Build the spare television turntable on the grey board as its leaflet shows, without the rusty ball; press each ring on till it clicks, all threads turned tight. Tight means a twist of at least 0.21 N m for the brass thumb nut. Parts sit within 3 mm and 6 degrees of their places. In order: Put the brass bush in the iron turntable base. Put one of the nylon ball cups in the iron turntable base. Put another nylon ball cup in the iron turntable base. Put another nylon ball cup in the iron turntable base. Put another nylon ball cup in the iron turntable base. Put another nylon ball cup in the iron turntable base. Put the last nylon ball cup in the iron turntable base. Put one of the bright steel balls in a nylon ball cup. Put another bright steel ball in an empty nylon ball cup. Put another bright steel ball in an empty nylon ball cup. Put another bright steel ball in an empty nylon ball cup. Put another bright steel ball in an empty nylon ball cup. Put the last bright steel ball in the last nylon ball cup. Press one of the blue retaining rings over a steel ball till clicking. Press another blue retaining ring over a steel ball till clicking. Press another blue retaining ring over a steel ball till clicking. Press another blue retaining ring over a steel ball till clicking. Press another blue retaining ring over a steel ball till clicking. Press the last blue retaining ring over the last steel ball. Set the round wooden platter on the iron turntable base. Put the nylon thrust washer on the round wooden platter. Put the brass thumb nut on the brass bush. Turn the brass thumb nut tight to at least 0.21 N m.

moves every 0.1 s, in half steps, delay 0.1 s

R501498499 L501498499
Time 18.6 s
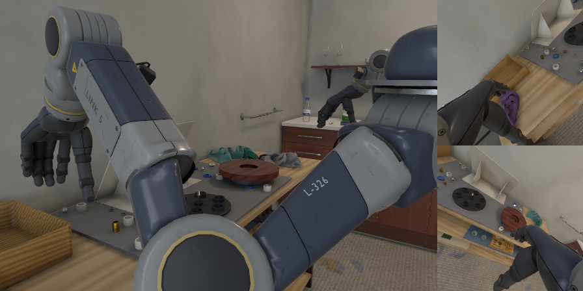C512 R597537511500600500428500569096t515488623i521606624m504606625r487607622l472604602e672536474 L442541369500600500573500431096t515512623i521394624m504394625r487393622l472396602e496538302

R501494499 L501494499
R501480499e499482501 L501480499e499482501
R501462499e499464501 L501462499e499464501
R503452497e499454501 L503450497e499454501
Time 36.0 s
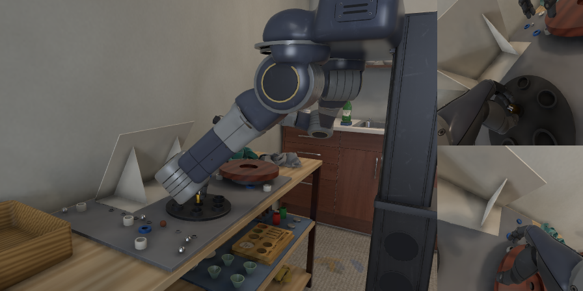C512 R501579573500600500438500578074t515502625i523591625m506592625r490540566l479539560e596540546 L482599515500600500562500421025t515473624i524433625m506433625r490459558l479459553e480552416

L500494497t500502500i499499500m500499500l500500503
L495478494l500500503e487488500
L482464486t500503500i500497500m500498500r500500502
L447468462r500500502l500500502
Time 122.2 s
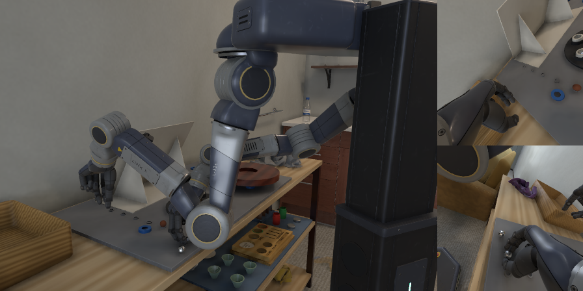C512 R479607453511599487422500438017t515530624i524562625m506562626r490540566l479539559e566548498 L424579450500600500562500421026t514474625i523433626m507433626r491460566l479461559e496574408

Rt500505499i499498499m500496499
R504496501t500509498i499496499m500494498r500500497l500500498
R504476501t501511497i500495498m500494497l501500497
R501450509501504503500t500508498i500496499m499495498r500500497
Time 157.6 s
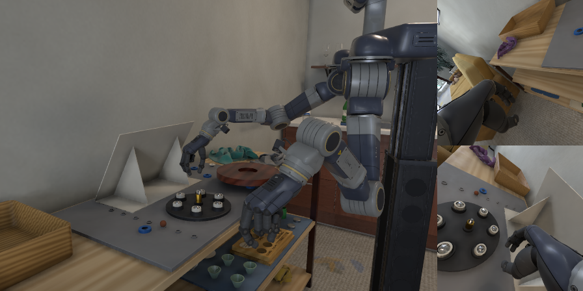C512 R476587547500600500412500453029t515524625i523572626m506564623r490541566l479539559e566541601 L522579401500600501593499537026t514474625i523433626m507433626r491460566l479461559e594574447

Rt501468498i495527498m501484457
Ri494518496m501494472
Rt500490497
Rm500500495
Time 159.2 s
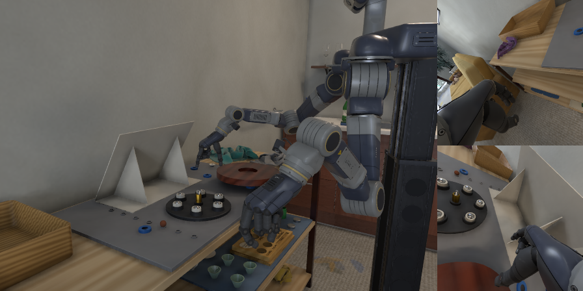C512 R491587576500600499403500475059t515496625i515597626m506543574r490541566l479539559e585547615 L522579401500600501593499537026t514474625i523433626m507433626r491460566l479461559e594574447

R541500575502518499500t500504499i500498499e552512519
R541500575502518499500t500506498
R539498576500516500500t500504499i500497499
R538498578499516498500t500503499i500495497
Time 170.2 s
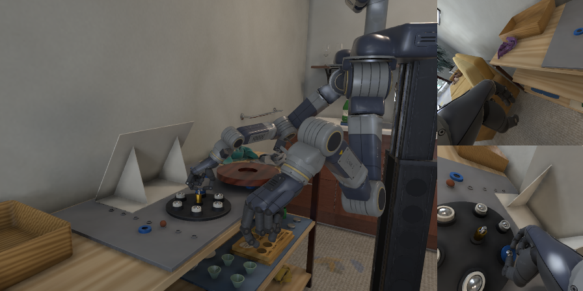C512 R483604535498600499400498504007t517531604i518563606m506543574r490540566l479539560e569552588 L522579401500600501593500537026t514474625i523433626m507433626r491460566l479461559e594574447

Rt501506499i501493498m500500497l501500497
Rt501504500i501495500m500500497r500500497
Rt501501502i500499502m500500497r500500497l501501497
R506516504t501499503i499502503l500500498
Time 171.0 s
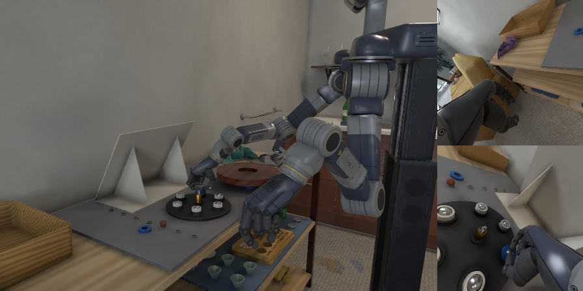C512 R483603536500600500400500504007t518531605i518563607m506543571r490541563l479539557e568551589 L521580401501600501593499537026t514474625i523433626m507433626r491460566l479461559e594574447

R518436555m500501502r500500502l500500502e515492546
R528446592t499496500i499504500e537502562
R531468614r500500501l500500502e553508567
R531486622499498498500t499496500i499503500m500500501l500500501
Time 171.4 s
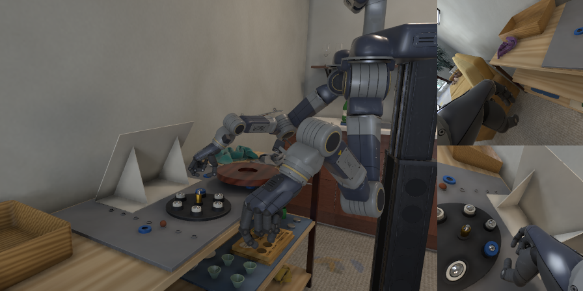C512 R486591546499600500400499504015t517526606i517569608m506544574r490540565l479539559e572551598 L522579401500600501593499537026t514474625i523433626m507433626r491460566l479461559e594574447

R532496624i500502500
R531498622t500496500i500503500
R527498622e559500544
R521500622501500497500t499496500i499504500e547490541
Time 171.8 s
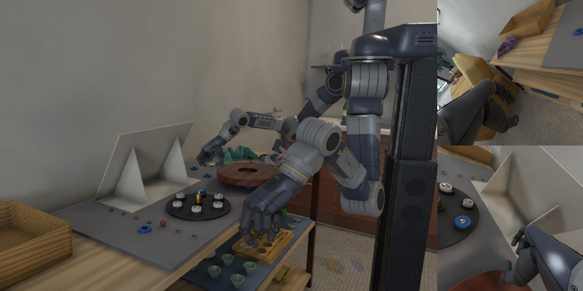C512 R493590573500600500400500503021t517522606i517572608m506544574r490540566l478539560e587554609 L522579401500600501593499537026t514474625i523433626m507433626r491460566l479461559e594574447

R510500623e535486535
R495504613t499496501i499504500e515482527
R469522586
R455540555
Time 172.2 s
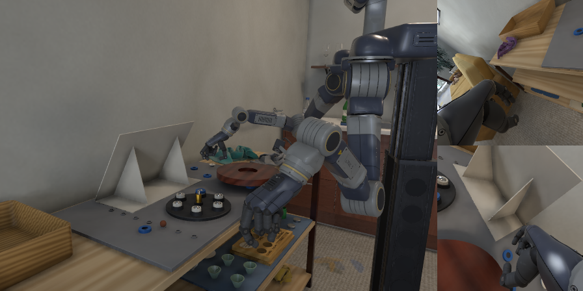C512 R494591602501600500400501503029t516517607i516577608m506544574r490540566l478539560e594550618 L522579401500600501593499537026t514474625i523433626m507433626r491460566l479461559e594574447

R466556526
R484562509
R496554501
R501538497
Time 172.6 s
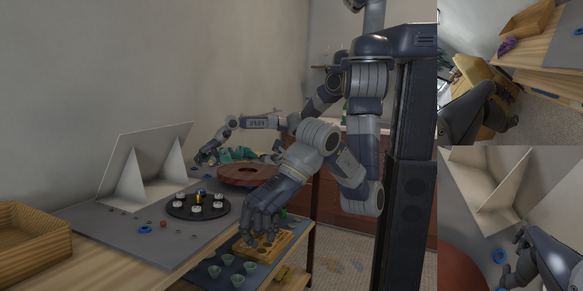C512 R487603608502600500400502503030t516516607i516578608m506544574r490540566l478539560e590551615 L522579401501600501593499537026t514474625i523433626m507433626r491460566l479461559e594574447

R502520499
R502506499
hold
hold
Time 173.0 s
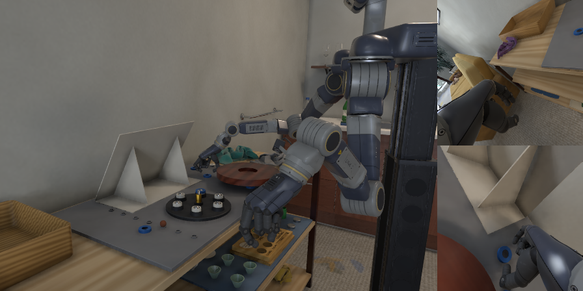C512 R487607607501600500400501503030t516516607i516578608m506544574r490540566l478539560e590552614 L522579401500600501593499537026t514474625i523433626m507433626r491460566l479461559e594574447

hold
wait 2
R501498497
hold
hold
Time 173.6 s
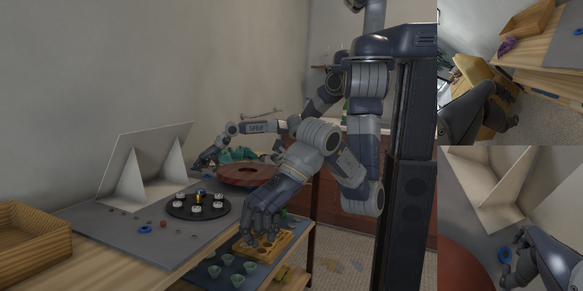C512 R487607607501600500400501503030t516516607i516578608m506544574r490540566l478539560e590552614 L522579401500600501593499537026t514474625i523433626m507433626r491460566l479461559e594574447

hold
R502512499
R501526497501500502500t501503499i501497499
R501526497t501508500i501493500
R502518499t500502499i500498499m500500499r500500499l500500499e496498499
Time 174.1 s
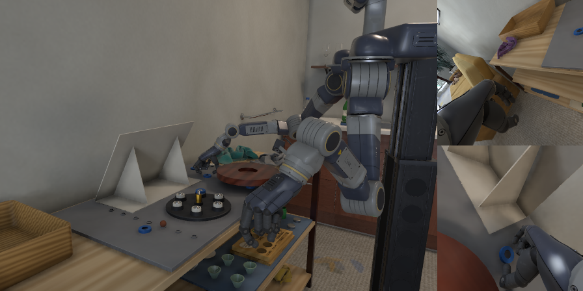C512 R487611607501600500400501503028t516517607i516576607m506544574r490540566l478539560e590553612 L522579401500600501593499537026t514474625i523433626m507433626r491460566l479461559e594574447

R502508499t500502499i500498500m499500500r499500500l501500500
Rt500502499i500495500m499500500r499500500
R503500501t501503500i501496501m500500501r500500501
Ri501496500m501500500
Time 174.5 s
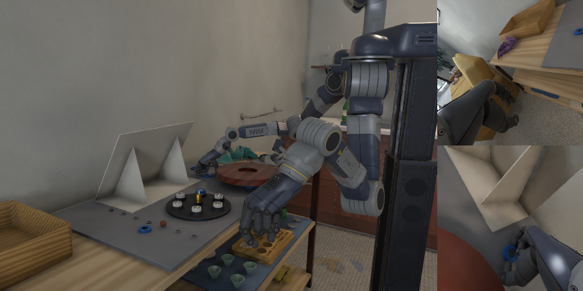C512 R487612607500600500400500503022t516521606i517572607m506544574r490540566l479539559e590553613 L522579401500600501593499537026t514474625i523433626m507433626r491460566l479461559e594574447

Rt500499500i500499499r500500499
Rt500501499i500498499m500500497r500500497l500500498
R502496499
R502472499t500503500i500497500m500500497r500500497l500500497
R504440499m500500497r500500497
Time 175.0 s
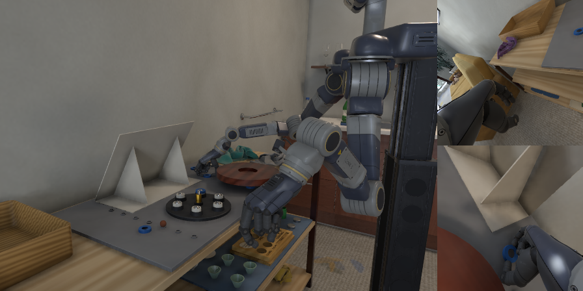C512 R487612607501600500400501503020t517522606i517570607m506544572r490540564l479539558e590553613 L522579401500600501593499537026t514474625i523433626m507433626r491460566l479461559e594574447

R513406494i501496499m500500497r500500497l501501498
R522390482t500503499m500500497l501501498e509480527
R533418452m500500497r500501498l500501498e509492516
R536458417e507508496
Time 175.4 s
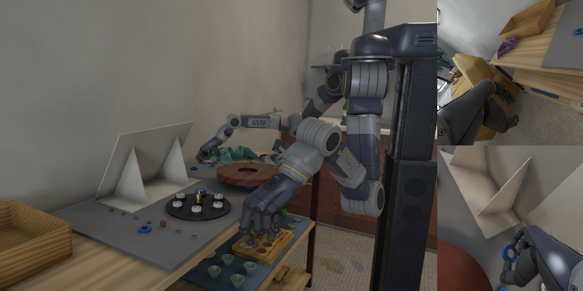C512 R490592604500600501400500503020t517522607i517570608m506544568r490540561l479540555e593550617 L522579401500600501593499537026t514474625i523433626m507433626r491460566l479461559e594574447

R511484391e478510478
R477496379e445500467
R460500376e426490459
R454500378e421482452
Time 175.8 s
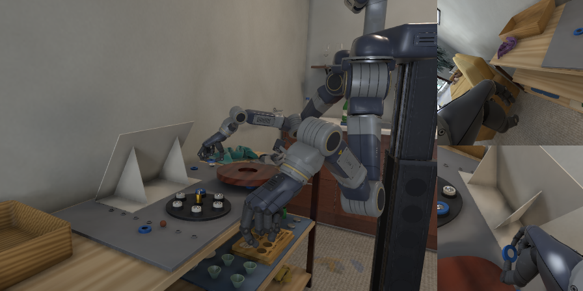C512 R489589580500600501400500503020t517522606i517570608m506544566r490541560l478540554e584551611 L522579401500600501593499538026t514474625i523433626m507433626r491460566l479461559e594574447

R453498381498500501500e421478444
R452498383e422476435
R452500383e425472425
R451502388e431470417
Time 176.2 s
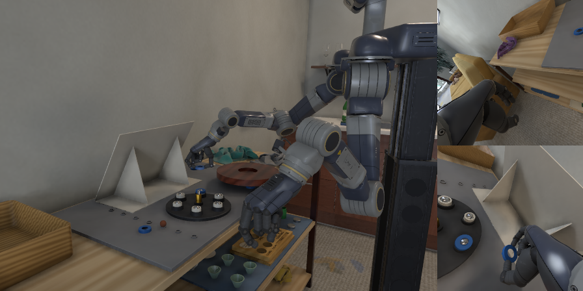C512 R480589557501600500400501503020t517522606i517570608m506544566r490541560l478540554e571547601 L522579401500600500593499537026t514474625i523433626m507433626r491460566l479461559e594574447

R453508395e441470416
R459518406e453474414
R468532428e471482423
R479540450
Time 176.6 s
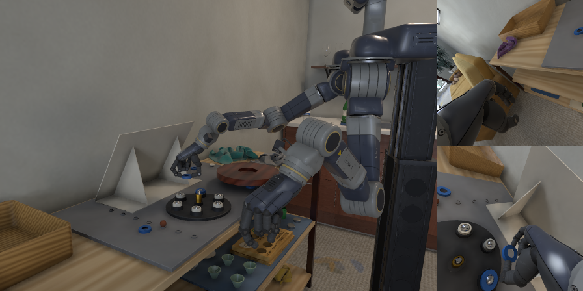C512 R469591534501600500400501503020t517522606i517570608m506544566r490541560l478540554e557540582 L522580401501600501593499537026t514474625i523433626m507433626r491460566l479461559e594574447

R489540474
R495534491
R500522500
hold
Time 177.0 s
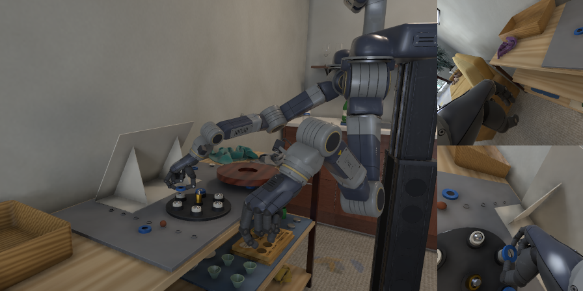C512 R466600526501600500400501503020t517522606i517570608m506544566r490541560l478540554e555539572 L522579401500600501593499537026t514474625i523433626m507433626r491460566l479461559e594574447

hold
hold
R503500503
hold
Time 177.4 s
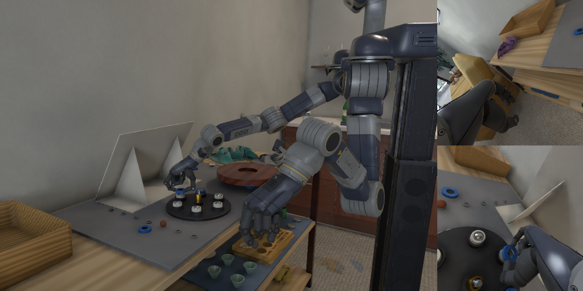C512 R466601526500600500400500503020t517522606i517570608m506544566r490541560l478540554e555540572 L522579401500600501593499537026t514474625i523433626m507433626r491460566l479461559e594574447

R501506504
R501512504
R501514502
R501514502
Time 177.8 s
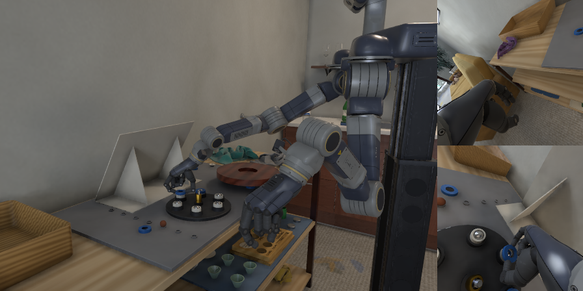C512 R465603526500600500400500503020t517522606i517570608m506544566r490541560l478540554e556540571 L522579401500600501593499537026t514474625i523433626m507433626r491460566l479461559e594574447

R503508501
hold
hold
Rt500501500i500498500
Rt500499500i500499500
